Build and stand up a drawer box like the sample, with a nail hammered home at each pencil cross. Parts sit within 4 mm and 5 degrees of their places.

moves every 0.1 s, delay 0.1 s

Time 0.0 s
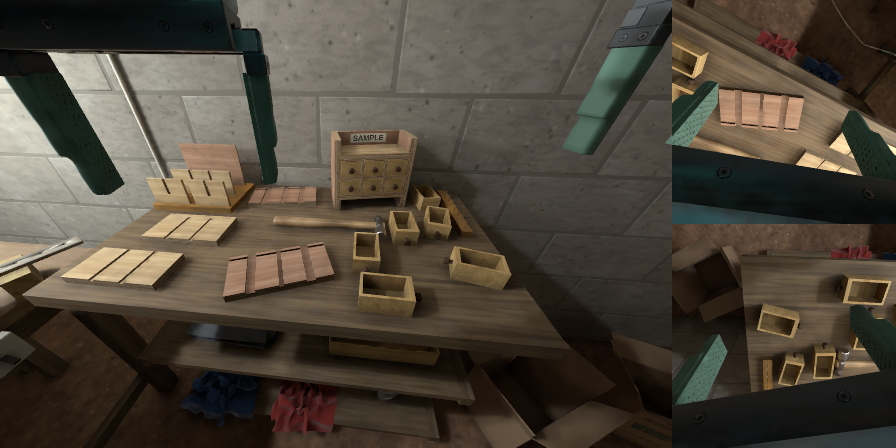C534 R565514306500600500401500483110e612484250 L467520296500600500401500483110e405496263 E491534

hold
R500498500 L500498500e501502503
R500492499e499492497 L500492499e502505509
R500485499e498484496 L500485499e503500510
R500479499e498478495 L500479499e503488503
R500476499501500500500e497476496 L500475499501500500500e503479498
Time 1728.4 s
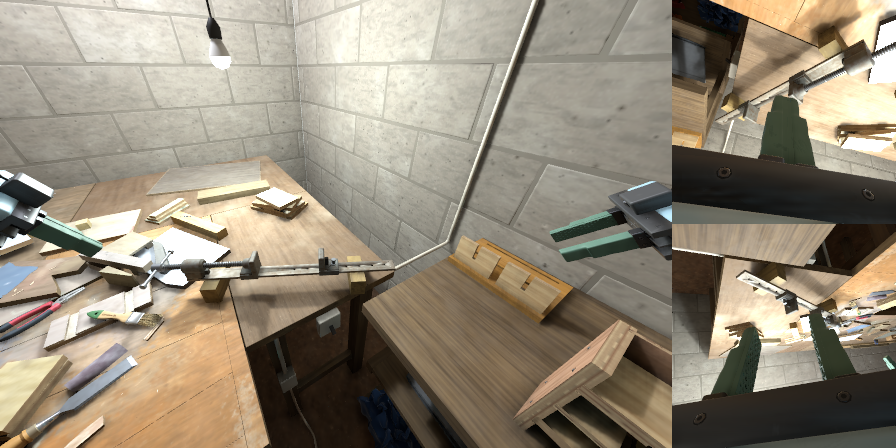C534 R588559325436571529458500409044e641550240 L400561321532591528434500575000e354545242 E499535

hold
hold
hold
hold
R500490502498502499488 L501500500501503498500
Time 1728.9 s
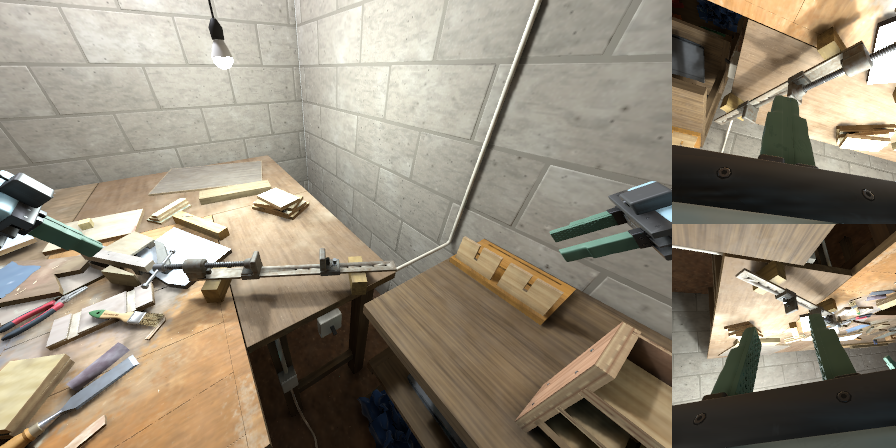C534 R588559325436571529458500409044e641550240 L400561321532591528434500575000e354545242 E499535

R501478504496505498500 L501499500501507496500
R501466507494508498500 L501499500502510495500
R501458508492510498500 L502499500503512494500
R502452509491511497500 L502499499503514492500
R502449509491511496500 L502499499503515491500
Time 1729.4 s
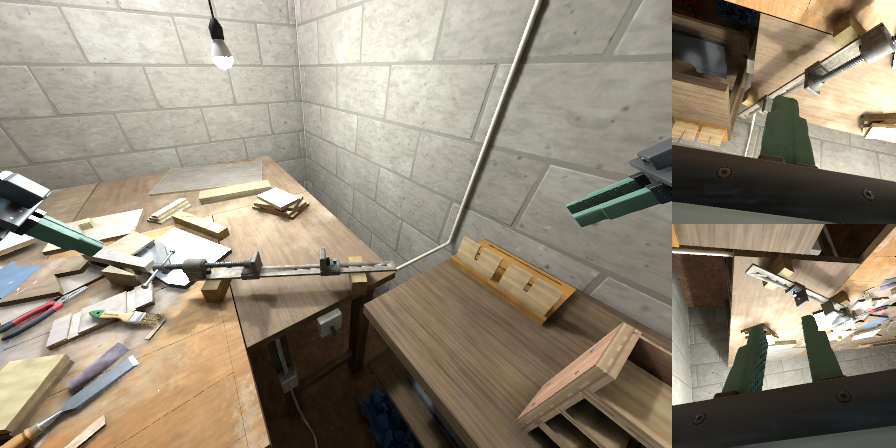C534 R589540328443577529445491417032e636548256 L401560320546585524450503587000e354546241 E499535

R502449510490512496500e477471540 L502499499503515492500
R504452513491512496500e477461533 L502499499503515492500
R510459523493510494500e475454525 L503498498503516492500e500499501
R516470534495509492500e473451519 L502499498503516492500e502504507
R522485542498507490500e472456516 L502499498502516492500
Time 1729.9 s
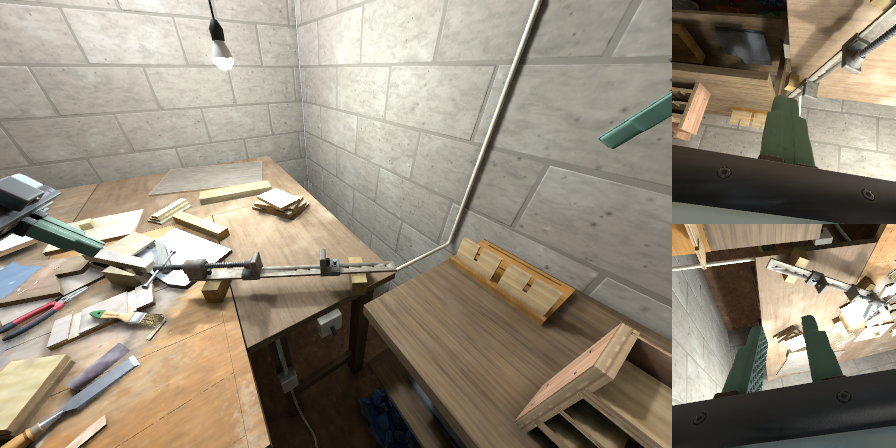C534 R593517339457586527428486432032e622527273 L402560320564576512478503597000e355548243 E499535

R525497546501505490500e471466516 L502498499502515492500
R524515543501505490500e476484516 L502499499502514492500
R520531535501504491500e488502512 L501500498502512493500
R514544523500503494500 L501498498502510495500
R508553512499503497500 L501498498502507496500
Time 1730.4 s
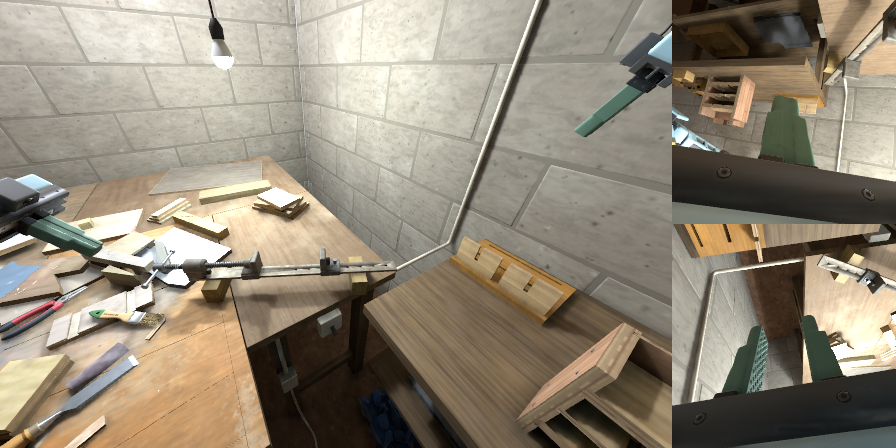C534 R603526358473592529422497438032e613521279 L403559319575566498502501600000e357550248 E499535

R504555506499504498500 L501499499501504498500
R503554504499503498500
R502553504499503498500
R502554504499503498500e513523492
R502554503498503498500
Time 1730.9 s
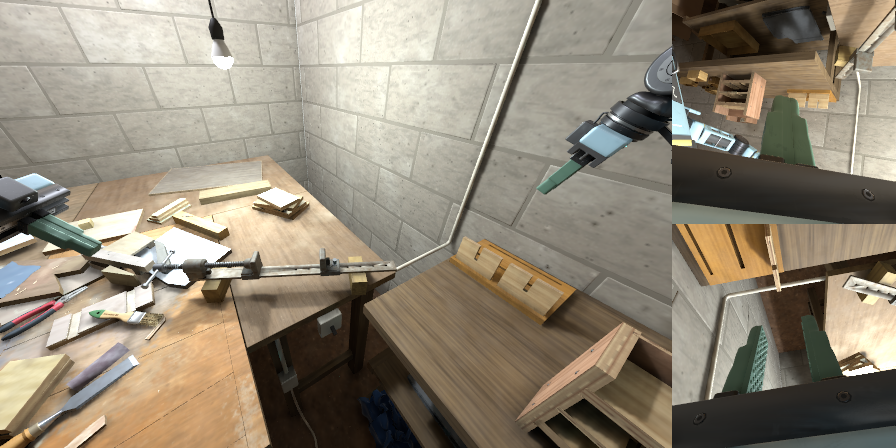C534 R605556361479593529418499443032e622537275 L403559318576565495506500600000e357550249 E499535

R502553503498503498500
R502552504498503499500
R502550504499503499500
R501545504499502498500
R499537504499501499500
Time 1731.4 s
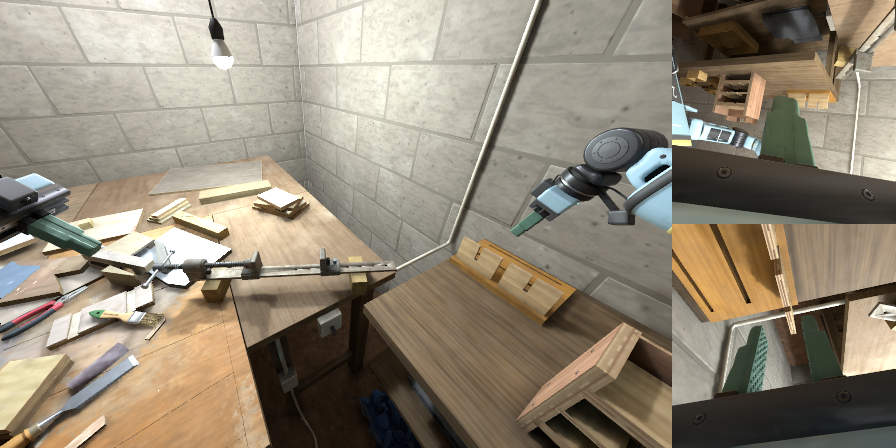C534 R606583363483595527415500447032e624548274 L403559318576565496506500600000e357550249 E499535

R498529505
R498521505
R498510503
R499503501
hold
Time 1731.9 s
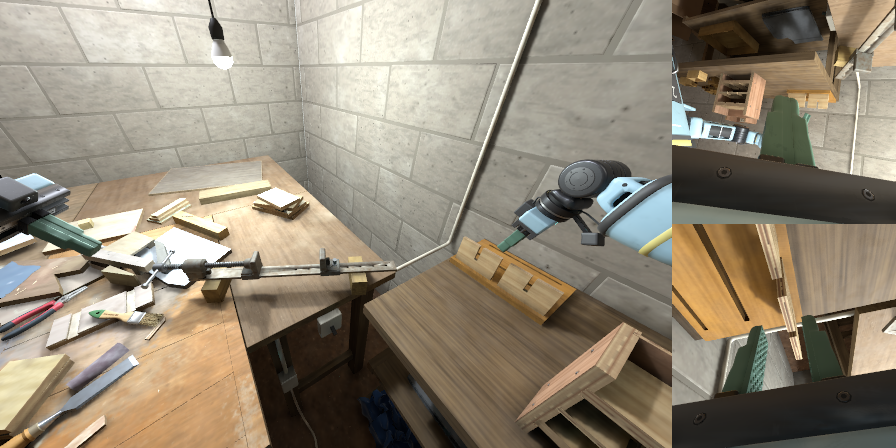C534 R605592365483595526415500448032e623552275 L403559318576565496506500600000e357550249 E499535

hold
Re501496499
Re501491500
Re501489499 L500500500
Re501490499
Re501489499
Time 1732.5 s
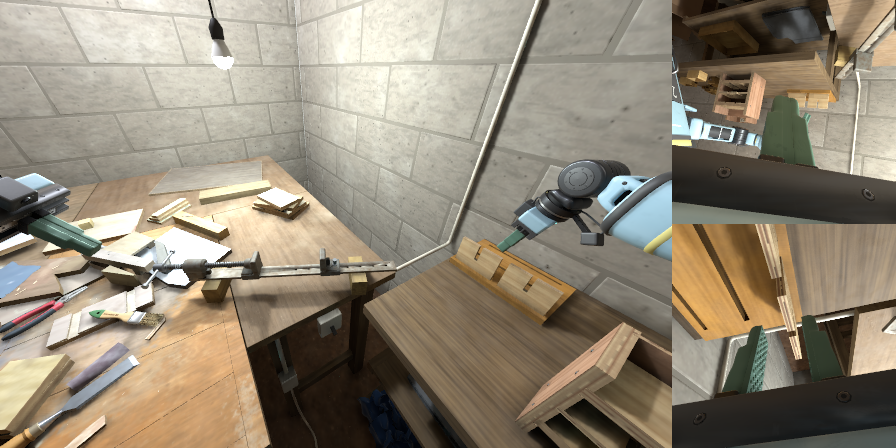C534 R605593365483595526415500448032e624548275 L403559319576565496506500600000e357550249 E499535

hold
Re500493500
hold
hold
hold
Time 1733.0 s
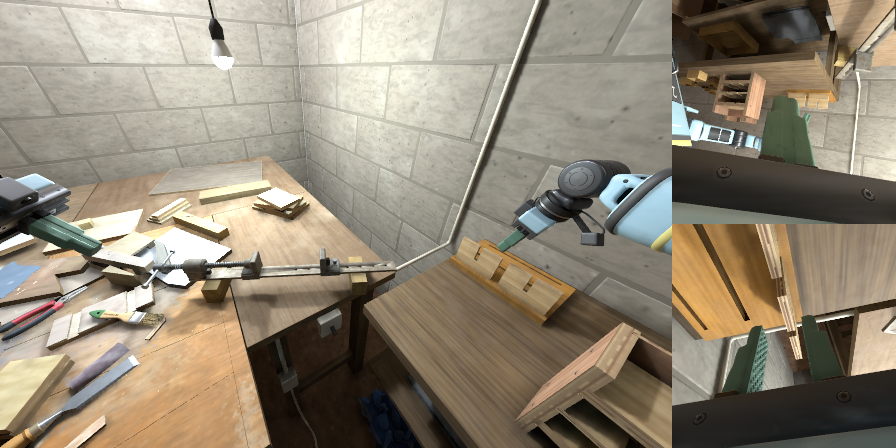C534 R605593365483595526415499448032e624545274 L403559319576565496506500600000e357550249 E499535

hold
R498509501
R496518503500501500500
R495524504
R495524506
R496521505
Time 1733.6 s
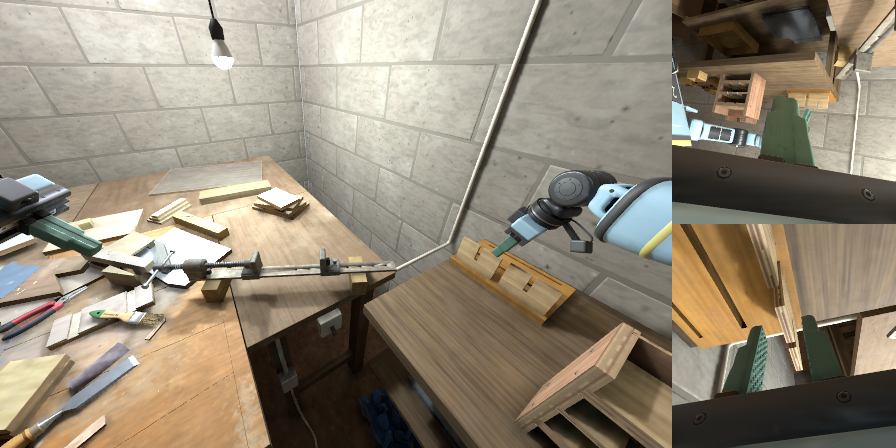C534 R603600367484595526414499449032e622549276 L403559319576565496506500600000e357550249 E499535

R497514504
R499507502
hold
hold
hold
R500501500500500500468
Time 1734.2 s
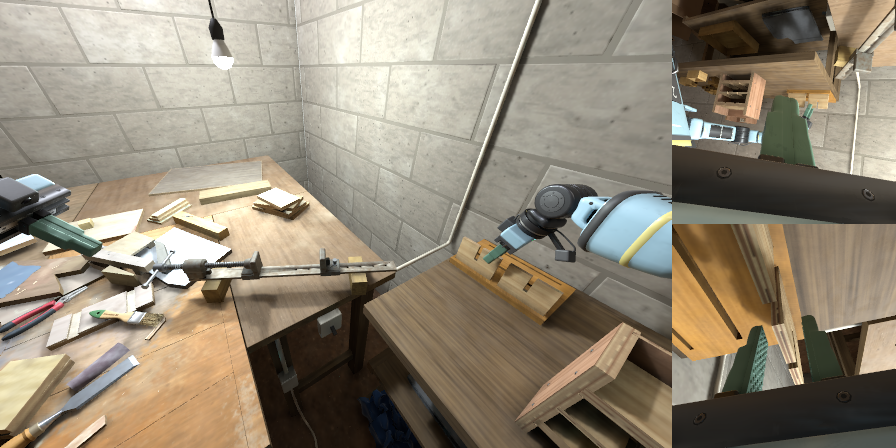C534 R602606368484595526414499449032e621550277 L403559319576565496506500600000e357550249 E499535

hold
R500500500
hold
hold
hold
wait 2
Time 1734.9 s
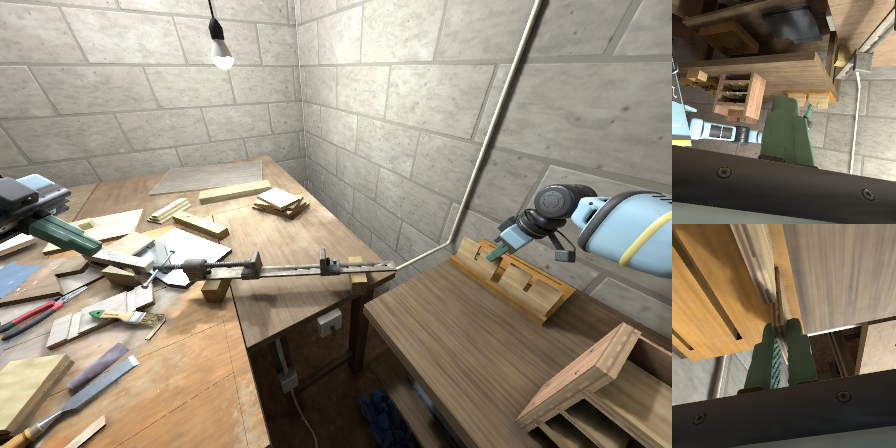C534 R602606368484595526414499449008e621550277 L403559319576565496506500600000e357550249 E499535

R500494500
R500487500
R500477500
R498469499
R490461495500497504500e502484498
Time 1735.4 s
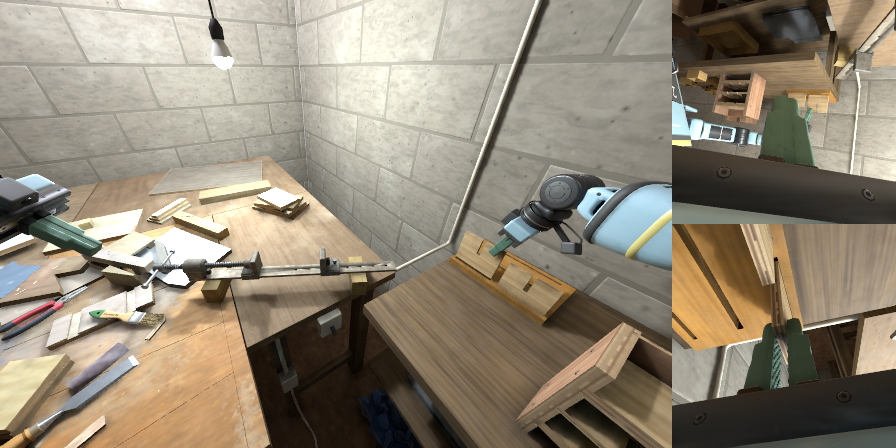C534 R602597368484595526414499449008e621547277 L403559319576565496506500600000e357550249 E499535

R481457490499494509500e503484496
R474456486498491512500
R470459484498490514500
R468459483498490515500
R467458482498489515500
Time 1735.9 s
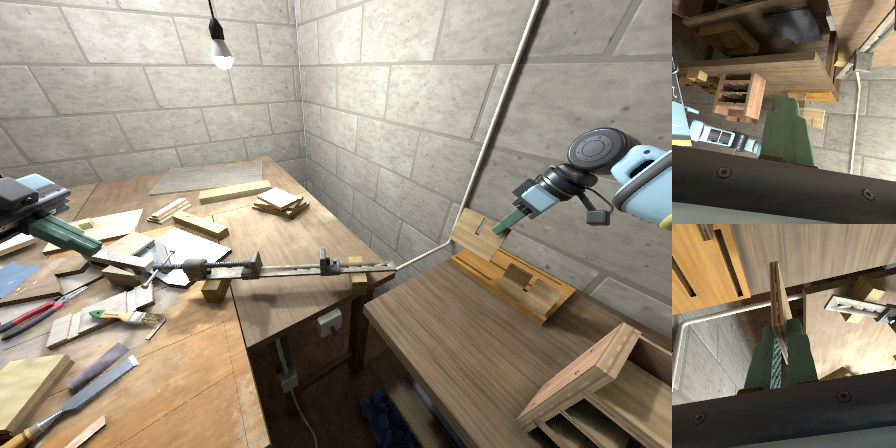C534 R588574360460590519425480436008e623541275 L403559318576565496506500600000e357550249 E499535

R467458482498489515500
R467458483498490516500e498491501
R468458483498490516500
R469458482498490515500
R472461483499490513500
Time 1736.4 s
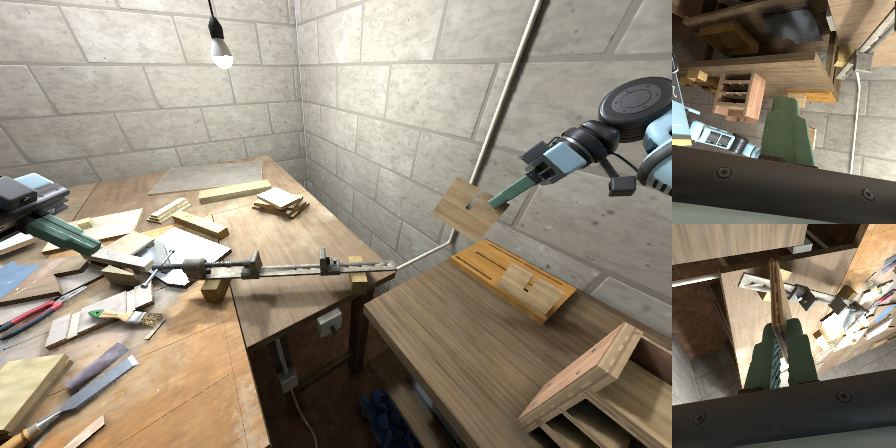C534 R571550350434575506448460425008e621537276 L403558318576565496506500600000e357550249 E499535

R475466485499491512500
R479472489499493510500
R484478491499495508500
R491488495
R497496498499499502500
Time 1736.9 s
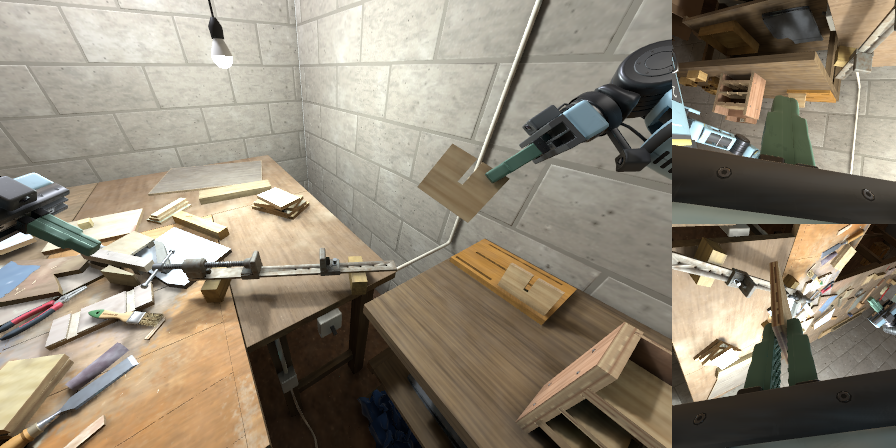C534 R561537344423564497464452420008e619536278 L403558318576565496506500600000e357550249 E499535

R500500500
hold
B500500499
B498501494
B494502484
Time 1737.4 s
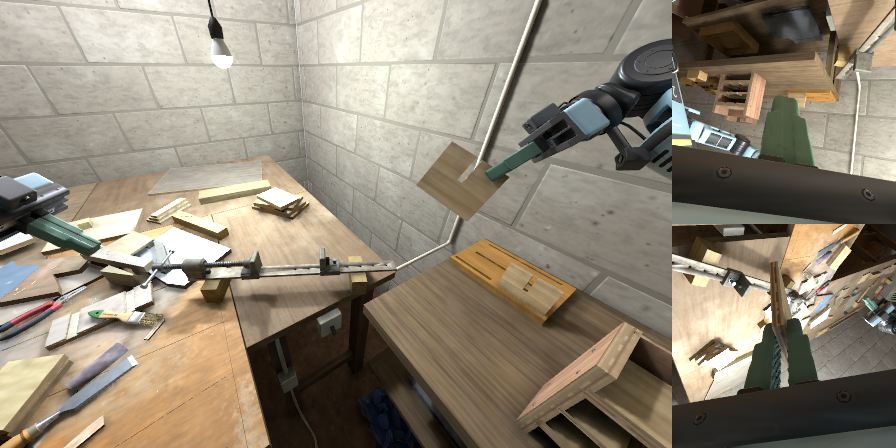C534 R561537344423563496464451420008e619536278 L403558318576565496506500600000e357550249 E499535

B490503473
B486504461
B483505451
B480507443
B477508435
